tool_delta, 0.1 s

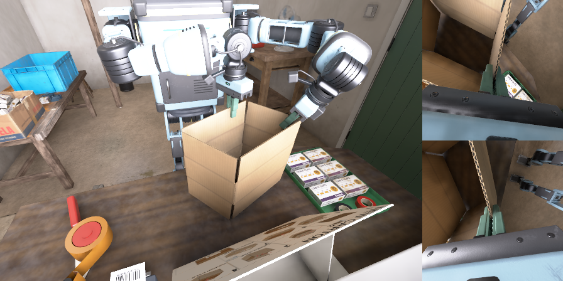R 62 312 576, -1 100 4, -64 -4 77, 3. L 227 333 536, -40 86 31, 60 -1 80, 3. Base. Camera 586, -1 59 81, 100 2 0

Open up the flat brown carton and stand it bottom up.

R488500513498499497497 L492503509497499506497 B500500500
